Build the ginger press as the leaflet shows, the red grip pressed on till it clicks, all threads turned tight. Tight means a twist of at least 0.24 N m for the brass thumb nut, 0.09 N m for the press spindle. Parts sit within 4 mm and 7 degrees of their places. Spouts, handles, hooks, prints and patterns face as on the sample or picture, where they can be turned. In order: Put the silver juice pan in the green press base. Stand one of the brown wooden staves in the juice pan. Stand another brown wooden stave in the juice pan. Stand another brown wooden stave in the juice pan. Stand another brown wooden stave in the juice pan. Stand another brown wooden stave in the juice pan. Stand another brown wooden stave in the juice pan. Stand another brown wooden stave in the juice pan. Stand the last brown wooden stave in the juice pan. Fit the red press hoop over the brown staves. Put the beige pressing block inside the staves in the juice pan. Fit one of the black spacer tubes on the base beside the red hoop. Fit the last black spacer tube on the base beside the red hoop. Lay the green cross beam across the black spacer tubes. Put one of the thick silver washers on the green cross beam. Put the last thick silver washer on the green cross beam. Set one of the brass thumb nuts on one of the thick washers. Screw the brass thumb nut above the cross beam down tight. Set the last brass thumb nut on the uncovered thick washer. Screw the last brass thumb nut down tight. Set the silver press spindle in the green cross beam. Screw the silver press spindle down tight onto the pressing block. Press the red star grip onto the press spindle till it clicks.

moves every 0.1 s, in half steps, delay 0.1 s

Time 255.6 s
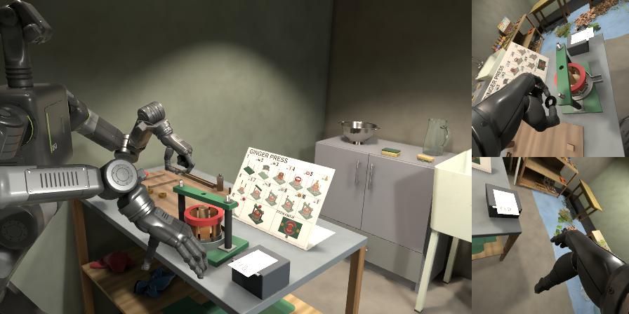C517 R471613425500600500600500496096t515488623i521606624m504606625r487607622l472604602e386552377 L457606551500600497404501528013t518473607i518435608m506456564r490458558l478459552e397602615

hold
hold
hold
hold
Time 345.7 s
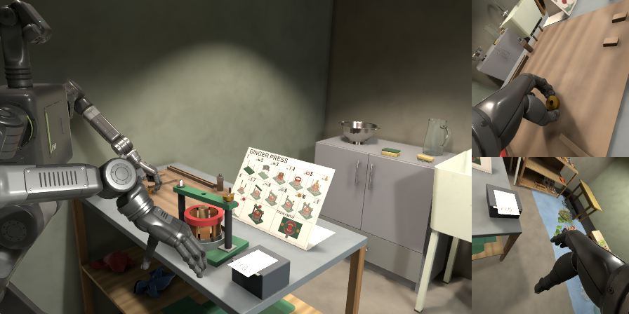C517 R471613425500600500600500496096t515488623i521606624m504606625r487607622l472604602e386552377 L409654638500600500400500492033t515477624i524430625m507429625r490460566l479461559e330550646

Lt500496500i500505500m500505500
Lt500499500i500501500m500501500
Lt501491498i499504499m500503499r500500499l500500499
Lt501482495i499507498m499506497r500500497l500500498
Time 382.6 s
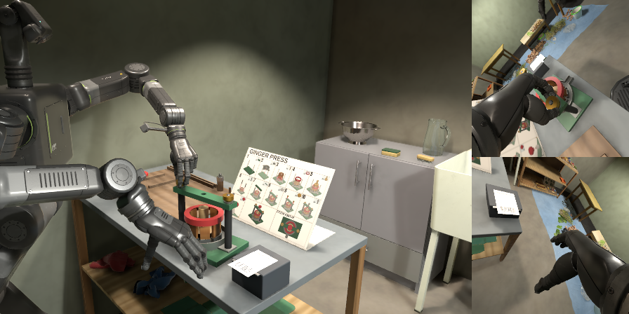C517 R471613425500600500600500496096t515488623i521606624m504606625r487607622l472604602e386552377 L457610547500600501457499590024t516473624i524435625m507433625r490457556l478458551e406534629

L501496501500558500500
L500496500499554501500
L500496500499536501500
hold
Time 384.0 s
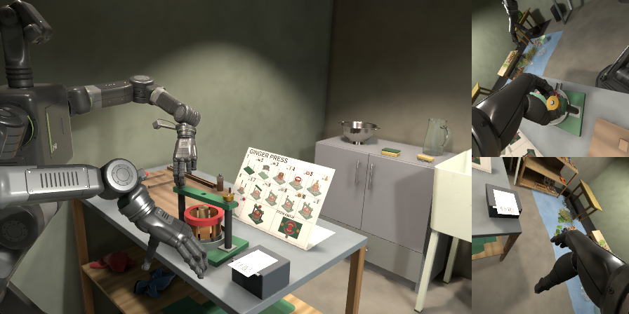C517 R471613425500600500600500496096t515488623i521606624m504606625r487607622l472604602e386552377 L458609547500600500493500600030t521477625i524432626m506432625r490457556l478458551e409542628

L496494502500432500500t496504500
L496502502500440500500t496502500i500498500r500502507l501502506
L497500500500446500500r500500504l500501503e497460489
L499498501499450501500t498499500r500500504e497492500
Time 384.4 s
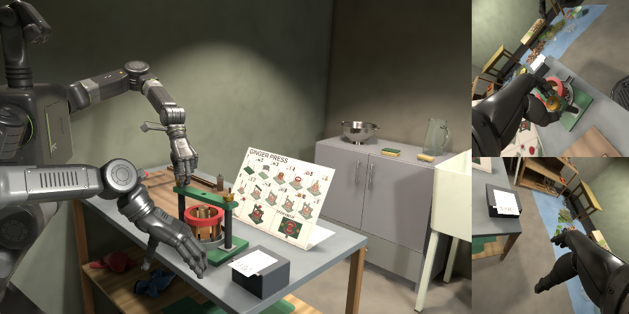C517 R471613425500600500600500496096t515488623i521606624m504606625r487607622l472604602e386552377 L458609547500600501448499586038t517480625i524427626m506428625r490459560l478460554e406529627

L499498501497468500500r500500502l500500502
L500498503499486499500r500500502
Lr500500502
Ll500500502
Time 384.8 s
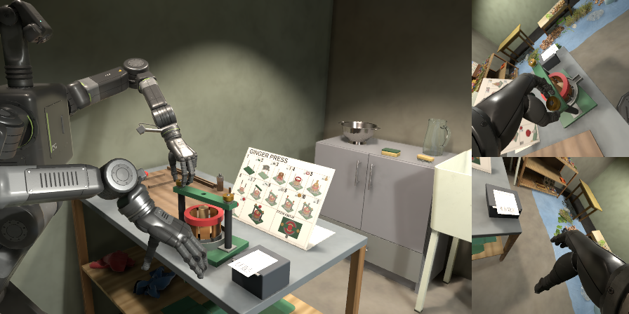C517 R471613425500600500600500496096t515488623i521606624m504606625r487607622l472604602e386552377 L457609547500600500430500571037t515480625i524428626m506427625r490459564l478460557e405529628

Lt500498500i500501500m500501500r500501502l501501502
Lt500494500i500506500m500505500r500501501
L501500501
Lt500495500i500506500m500505500
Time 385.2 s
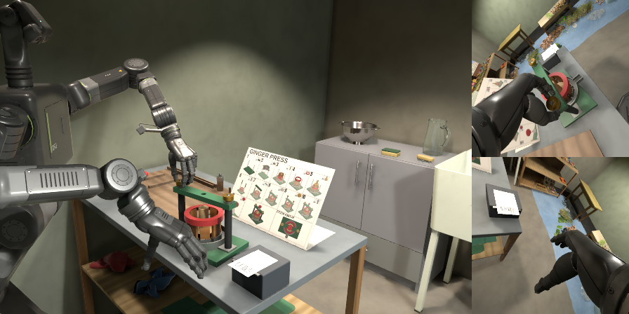C517 R471613425500600500600500496096t515488623i521606624m504606625r487607622l472604602e386552377 L457609547500600500430500571032t515477625i524431626m506430625r490460566l479461560e406529628

Lt500500499i500506500m500505500
L500500503500514500500i500501500m500505500e499510504
L500500503501536501500t500490498i499505499m500503499e497522511
L499500504500550500500t502475493i498511496m500508496r500500497l500499498
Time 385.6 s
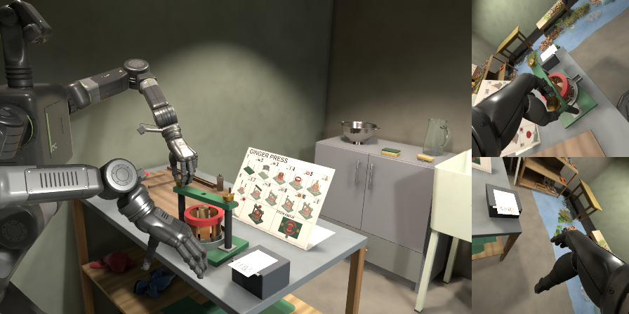C517 R471613425500600500600500496096t515488623i521606624m504606625r487607622l472604602e386552377 L458609547500600500434500575029t515478624i524434626m506434626r490460566l479461560e406529628

L497498503500556500500t503464487i498518493m500513493l501500497
L499498501500558500500t503463485i498520492m500515493r500500497
L496498499500560500500t500465486r500500497l501500497
L496498499499560499500i497522492r500500497
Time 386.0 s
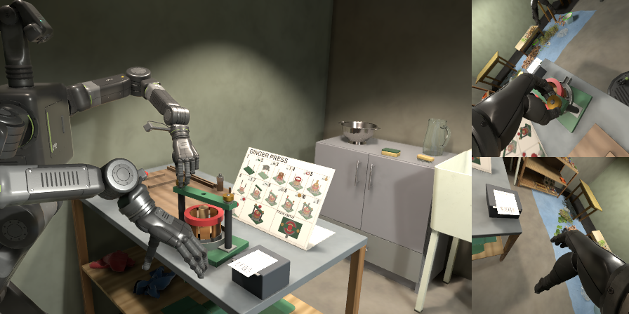C517 R471613425500600500600500496096t515488623i521606624m504606625r487607622l472604602e386551377 L458610548500600501466499594024t520473624i524433626m506436624r490460563l479461557e406536629

L493498499499560499500t497465486m499513494r500500497l500500498
L493496499499546501500r500500497l500500498
L492496500500526500500t493465485l500500498
Lt492466486r500499497l500499498
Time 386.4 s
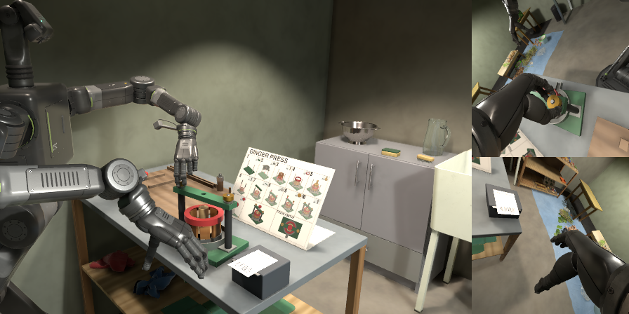C517 R471613425500600500600500496096t515488623i521606624m504606625r487607622l472604602e386551377 L458610548500600500499500600022t523472624i525433626m504437624r490460560l479461554e410544627

hold
L493496499500502500500t491467486l500499499
Lt494476492i497516496m501509496
L494496500t497493498i499505499m501503499
Lt500501500i500499500m500499500r500500501l500501501
Lt500501500i500499500m500499500
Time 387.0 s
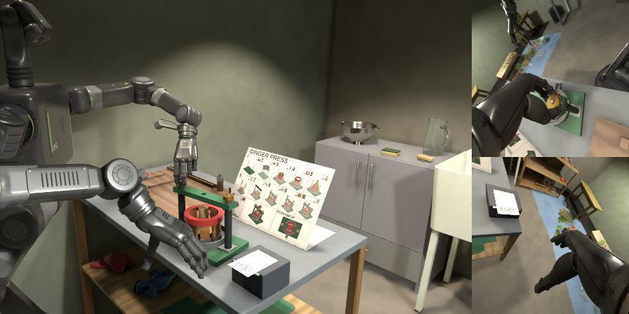C517 R471613425500600500600500496096t515488623i521606624m504606625r487607622l472604602e386551377 L458609548500600500500500600023t523473624i524433626m503437625r490459557l479460552e410545627

L494496500t499501500i500498500m500498500
Lt500501500i500497500m500498500
Lt498505500i500494500m500494500r500501501l500500501
Lt495505500i500496500m501493500r500501504l500500502
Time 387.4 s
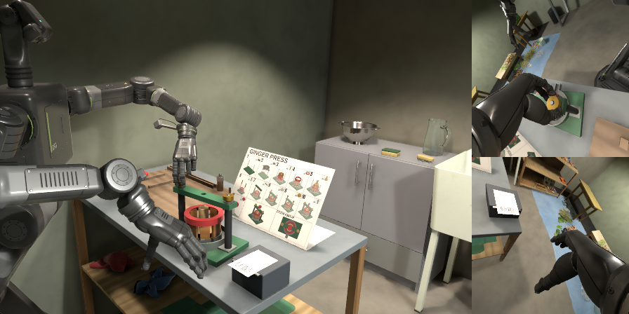C517 R471613425500600500600500496096t515488623i521606624m504606625r487607622l472604602e386551377 L458609547500600500501500600029t523476624i525430626m503434625r491459558l478461553e410545627

Lt494504500i499498500m502495500l500499504
Lt495501500m502498500r500501503l500500503
Re500502500 Lt497500500m502499500r500500502l500500503e501492499
L499498504t498499500r500500502
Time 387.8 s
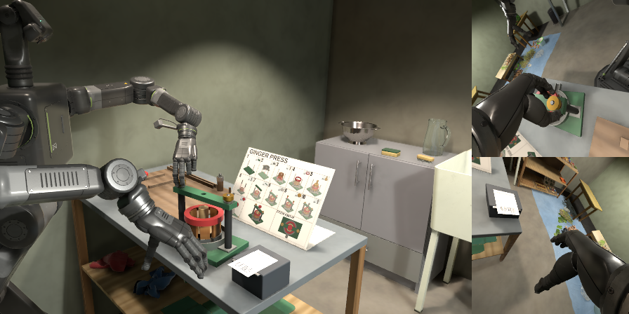C517 R471613425500600500600500496096t515488623i521606624m504606625r487607622l472604602e386551377 L458609547500600500501500600038t517480624i524427626m505428625r491461562l478460556e410545627

Ll501500502
Lr500500502
hold
Ll500500501
L499500501500480500500r499499501
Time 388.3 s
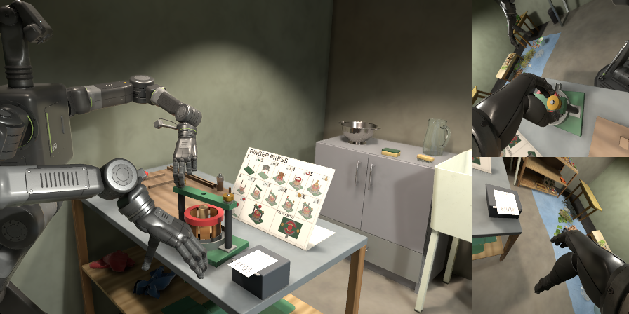C517 R471613425500600500600500496096t515488623i521606624m504606625r487607622l472604602e386552377 L458609548500600500501500600037t515479624i524427626m506427625r491461565l479461559e410544627

L499500501500450500500e482462510
L499498501500428500500
L497496503500426500500
L497496500499434499500
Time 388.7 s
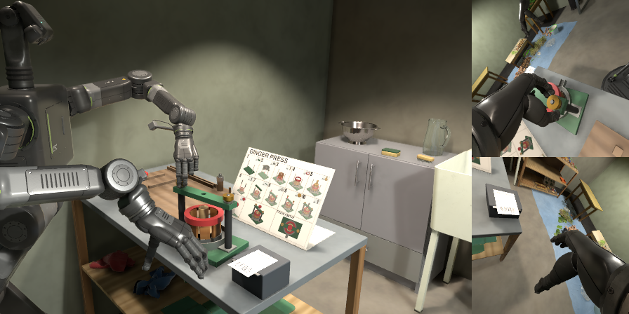C517 R471613425500600500600501496096t515488623i521606624m504606625r487607622l472604602e386552377 L458610548500600501473499596037t515479624i524427626m506427625r490460566l479461560e407538628

L497498500500442500500
L497498500500446500500e500470492
L499498501500450500500e499504504
L500498503499468499500
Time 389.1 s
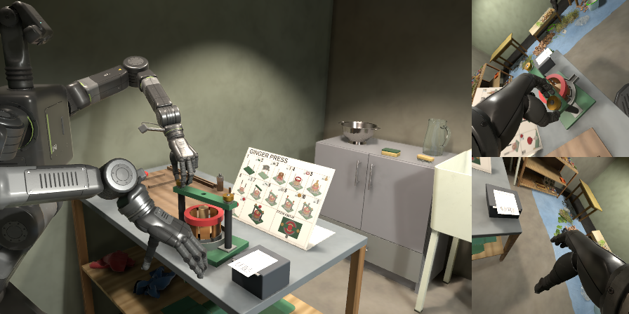C517 R471613425500600500600500496096t515488623i521606624m504606625r487607622l472604602e386552377 L457609547500600501437499577037t515479624i524427626m506427625r490460566l479461560e406527626

hold
hold
hold
Lt500499500i500503499m500501500
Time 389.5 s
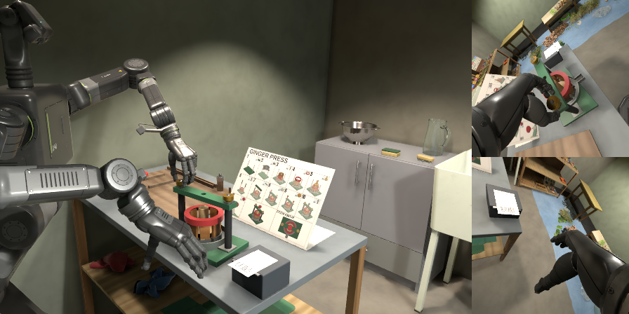C517 R471613425500600500600500496096t515488623i521606624m504606625r487607622l472604602e386552377 L458609548500600500426500568037t515479624i524427626m506427625r490460566l479461560e406529628

Lt500495500i500507499m500505500
Li500506500
Li500504500m500505500
Lt499501500m500505500
Li500499500m500505500
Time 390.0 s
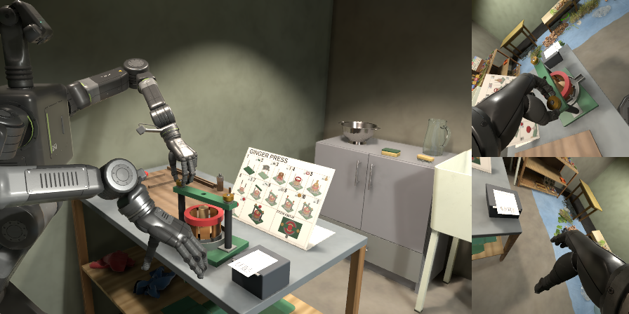C517 R471613425500600500600500496096t515488623i521606624m504606625r487607622l472604602e386552377 L458609548500600500426500568029t516476625i524432626m506432625r490460566l479461560e406529627

Lt500496499i500502499m500501499
Lt502477493i499511497m500508496r500500498l500500498
Lt503466488i498516495m499513494r500500497
Lt503470490i498514496l501500497
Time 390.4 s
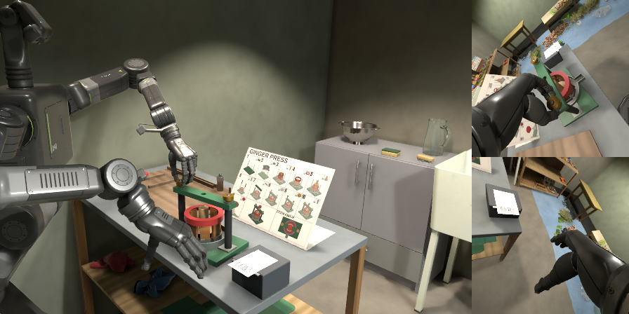C517 R471613425500600500600500496096t515488623i521606624m504606625r487607622l472604602e386552377 L458609548500600500426500568026t516475624i524434625m506434625r490460565l478460559e406529627

Lt503468488i497516495m499515494r500500497
L501498501500516500500t503468488r500500497l501499498e500510503
L500498503500538500500t503466486i497518494m500516493l501500498e497518509
L500498503500556500500t503464485i498519494m500516493r500500497l500500498
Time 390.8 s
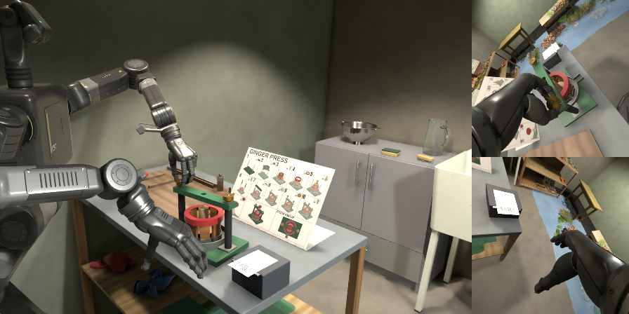C517 R471613425500600500600500496096t515488623i521606624m504606625r487607622l472604602e386552377 L458609547500600501431500573025t517474624i523434625m505435624r490460561l479460556e405530628

L500498503500560500500t502460482i498522492m500518492l500500498
L500498500500562500500t499457479i498525491m500519491r500499497l500500498
L497498500500564500500i497525490l500499498
L496498499500564500500t492458478r500499498l500499498
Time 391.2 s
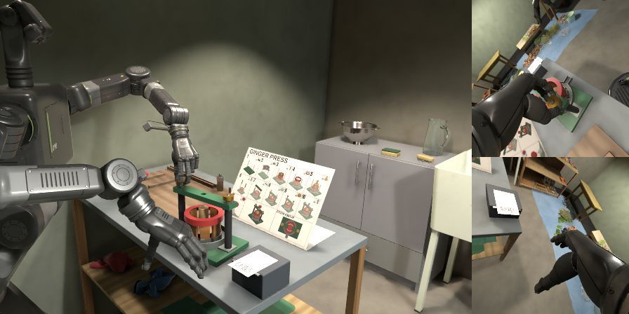C517 R471613425500600500600500496096t515488623i521606624m504606625r487607622l472604602e386552377 L458609548500600501465499594022t526472624i525433625m504437624r490460558l479460553e406536629

L494498500497564500500t491458479r500499498
L494498500497548500500
Lt489458479i496526490r500499499l500499499
hold
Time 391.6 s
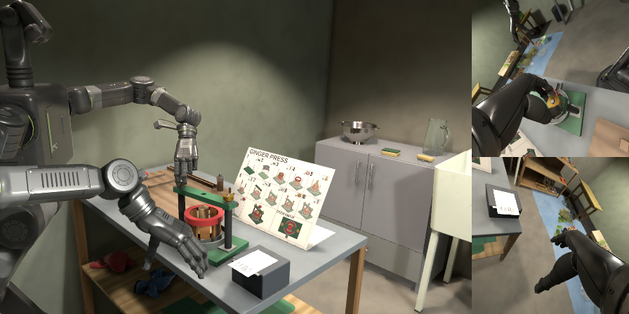C517 R472613425500600500600501496096t515488623i521606624m504606625r487607622l472604602e386552377 L458609548500600499499501600021t527472624i524432625m504438624r490459556l478459552e409544628

Lt486458478r500498499
hold
Lt493470488i498518494m501511495r500499500
L493496499503504500500t508493499i500505499m500503499r500501500
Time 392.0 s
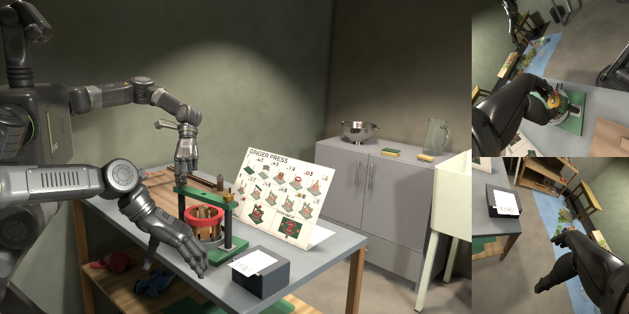C517 R471613425500600500600500496096t515488623i521606624m504606625r487607622l472604602e386551377 L459609548500600499499501600022t515472624i523432626m504438624r490457556l478458551e410545627

Lt510500500i500499500m500499500
Lt510501500i500499500m500498500r500501500
Lt507501499i500498500m500497500
Lt504501499i500498500m500497500
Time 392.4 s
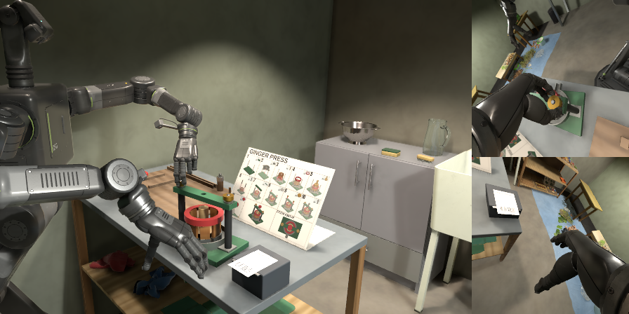C517 R471613425500600500600500496096t515488623i521606624m504606625r487607622l472604602e386551377 L458609547500600500501500600027t524475624i523430626m503436624r490458556l478458551e410544627

L497494503t499506500i500494500m500493500r500501502l500501501
L499484504t493509500i500493499m501488500r500501503l501503503
L500466503t491506501i500496500m502488501r500501507l501502505e496480502
L501438501t492502501i500499500m502494501l501501503e494464500
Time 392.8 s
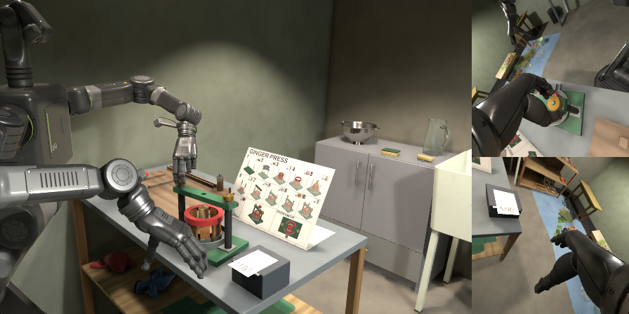C517 R471613425500600500600500496096t515488623i521606624m504606625r487607622l472604602e386552377 L458607548500600500501500600041t522482624i523424625m504427625r491459558l478460553e410544627

L506420497500496500500t495500500m502500500l500500502
L518420484500484500500m501502500r500500502l500500502
L538440469500472500500r500500502
L558468453500458500500t499500500
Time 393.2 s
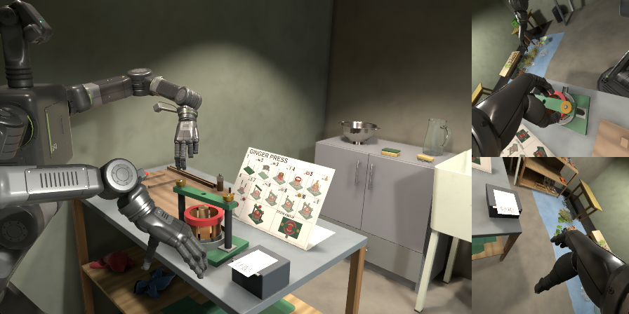C517 R471613425500600500600500496096t515488623i521606624m504606625r487607622l472604602e386552377 L460593545500600500494500600044t516483624i523424626m506424625r491460563l478461556e409537626

L574488443500448500500r500500502l500500502e537462447
L579498440500442500500e540456435
L582500437499442499500e539450424
L579500437499442499500l501500501e538450414
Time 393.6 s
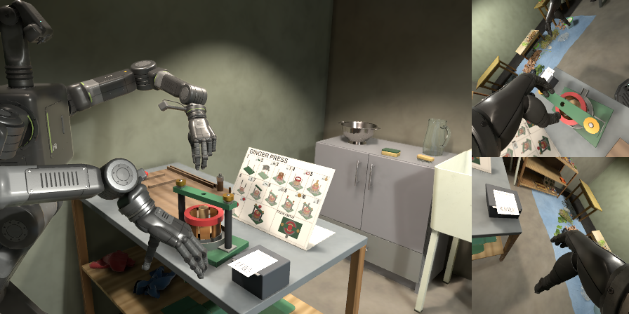C517 R471613425500600500600500496096t515488623i521606624m504606625r487607622l472604602e386552377 L475590534499600501460499592043t515483624i523424626m506424625r491460566l478461559e416529616

L579500437500442497500e537452403
L578502439500442497500e534458395
L572514445500448497500e533482402
L557538458500458497500e532518426
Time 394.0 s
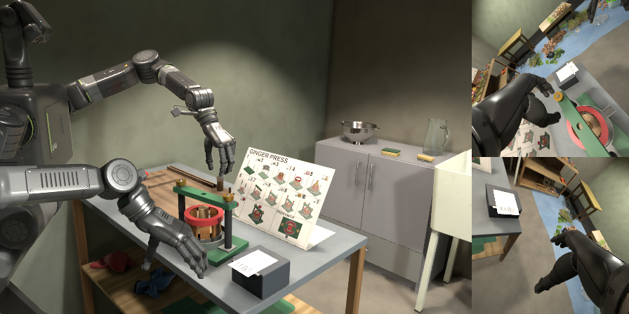C517 R471613425500600500600500496096t515488623i521606624m504606625r487607622l472604602e386552377 L491591521499600500428499570043t515483624i523424626m506424625r491460566l479461559e424521598

L536564474500472500500e530550457
L515580490500486500500e525564482
L504576498e520566497
L497554503e511552505
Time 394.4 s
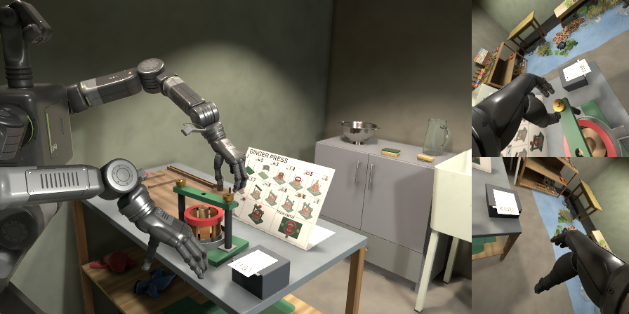C517 R471613425500600500600500496096t515488623i521606624m504606625r487607622l472604602e386552377 L498604516499600500418499557043t515483624i523424626m506424625r491460566l479461559e430528588

L497526503e506532506
hold
L499500501
hold
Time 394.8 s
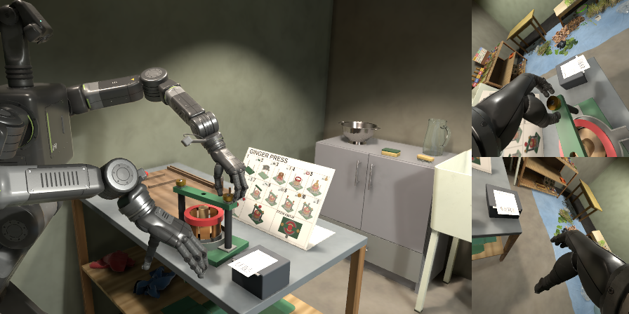C517 R471613425500600500600500496096t515488623i521606624m504606625r487607622l472604602e386551377 L498609516499600500418499557043t515483624i523424626m506424625r491460566l479461559e432535589

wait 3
L496498502
L496496502
hold
hold
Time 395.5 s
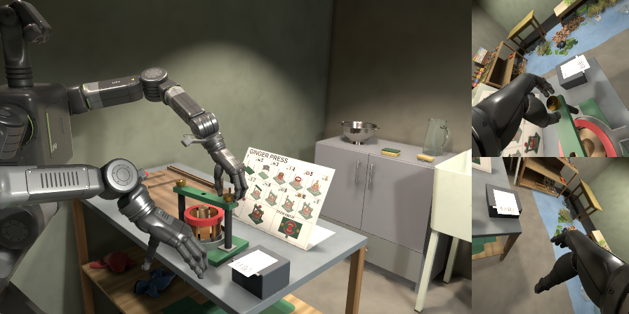C517 R471613425500600500600500496096t515488623i521606624m504606625r487607622l472604602e386552377 L498609516499600500418499557043t515483624i523424626m506424625r491460566l479461559e432535589

hold
Lt500496500i500505500m500504500
Lt500495500i500506500m500505500
Lt500495500i500506500m500505500
Lt500496500i500506500m500505500
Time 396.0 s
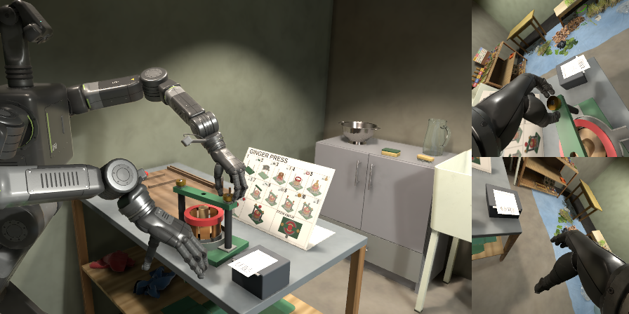C517 R471613425500600500600500496096t515488623i521606624m504606625r487607622l472604602e386552377 L498609516499600500418499557037t515480624i523428626m506427625r491460566l479461559e432535589

Lt500496500i500506500m500505500
Lt500496500i500506500m500505500
Lt500499500i500501500m500505500
Lt500501500m500502500
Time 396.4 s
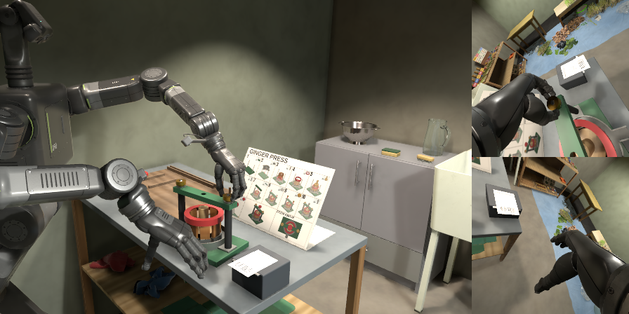C517 R471613425500600500600500496096t515488623i521606624m504606625r487607622l472604602e386552377 L498609516499600500418499557028t515476625i524433626m506433625r491460566l479461559e432535589

Lt501486497i499509498m500505498
Lt503469489i498518494m500513494r499500497l500500498
Lt503465487i498520493m500515493
Lt504466487i497520493m499515493l500500497
Lt504466487m499516493r500500497
L496498499t505462484i496523492m499518492l501499498
L496498499499506499500t505461483i497523491r500500497l501499498
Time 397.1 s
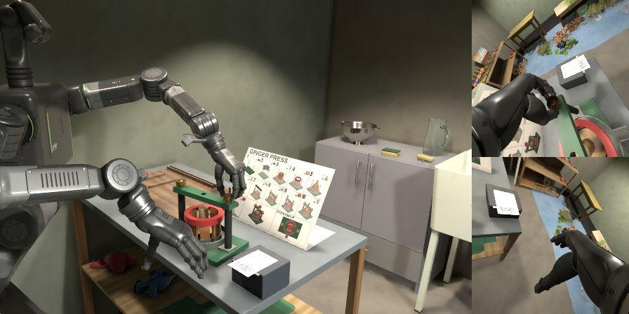C517 R471613425500600500600500496096t515488623i521606624m504606625r487607622l472604602e386552377 L498609516499600500418499557024t515474624i524434626m506435625r490460563l479460556e432535589

L496498499499528499500t505460482i496524491r500500497l501499498
L494498497500548500500t506456478i495526489m499520490l500500498
L494498497500560500500t505455478r500499497l500500498
L494498497500564500500l500500498
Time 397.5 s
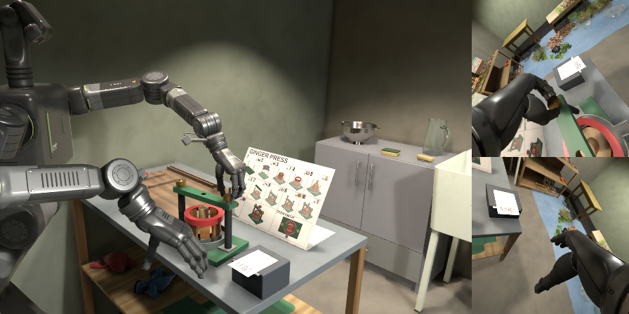C517 R471613425500600500600500496096t515488623i521606624m504606625r487607622l472604602e386552377 L498609517500600500427500569024t518474624i523434626m505436625r490460559l479459554e432539591

L493498496500564500500t500456478i498528489
L491498495499564501500t496457478i499529488m501517491r500499499l500499498
L490496496499564501500
L489496495499558501500t489458479i504530488m501515492r500499499
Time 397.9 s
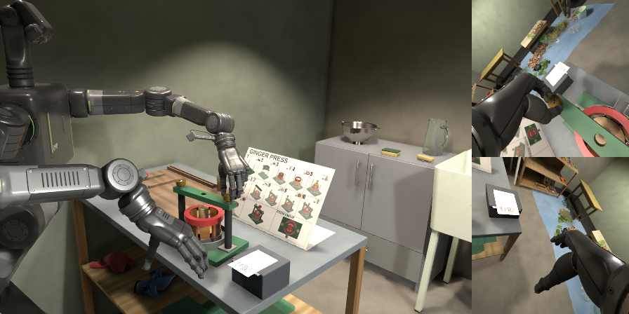C517 R472613425500600500600500496096t515488623i521606624m504606625r487607622l472604602e386551377 L499609517501600501461499592020t527471623i516433626m504440624r490459557l479459552e433551590

L486496492499538501500t486460479i505531487r500499499
Lt483460480
L484496496499508501500t483459479m501513493r499499499
L484496496
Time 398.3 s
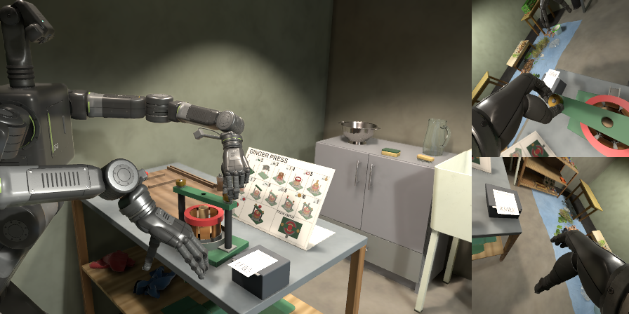C517 R472613425499600500600501496096t515488623i521606624m504606625r487607622l472604602e385551377 L499609517501600500485500599019t529471623i518432626m504441624r490458556l478458551e434555585

hold
Lt489461481i501531487m501513492
Lt495482495i502515496m501506497
L486494495t500501500i500499500m500499500
hold
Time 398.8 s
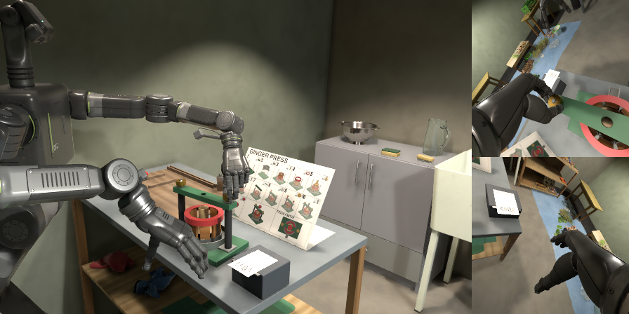C517 R472613425500600500600500496096t515488623i521606624m504606625r487607622l472604602e385551377 L499609517501600500485500599021t529472624i519432626m504440624r489457556l478458551e434555585

Lt499501500i499498500m500498500
L489488497t499501500i499499500m500497500e501490493
L490476499t499503500i499497500m500496500
L496452504500500500500t493509500i502492500m501489500r500502504l500501504
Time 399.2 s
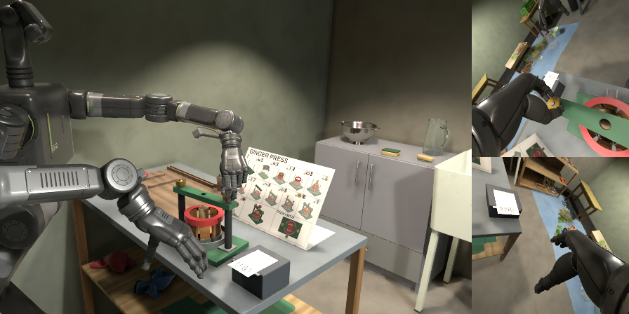C517 R471613425500600500600500496096t515488623i521606624m504606625r487607622l472604602e385551377 L497608516500600500487500599027t528475624i518429626m504436625r489457556l478458551e434555584

L497430509t490509500i504492499m502487500r500501504l500501503
L496430530500494500500t490506500i504496499m502490500r501502507l501502506
L496448557500488500500i503500499l501501503
L491486594500480500500t496500500r500500504e478484581
